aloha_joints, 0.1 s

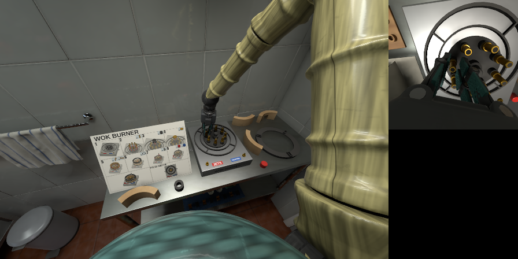R joints 139 11 13 113 -31 -32 47, 684 -180 120, 0 1 -100, -29 -96 -1, 23. Torso joints 676. Base. Camera 132 -13 679, 71 -11 -69, -16 -99 0
[2.434, 0.185, 0.225, 1.968, -0.543, -0.562, 0.823, 0.20, 0.676, 0.000, 0.000, 0.000]

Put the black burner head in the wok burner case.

[2.450, 0.190, 0.229, 1.966, -0.536, -0.580, 0.818, 0.20, 0.676, 0.000, 0.000, 0.000]
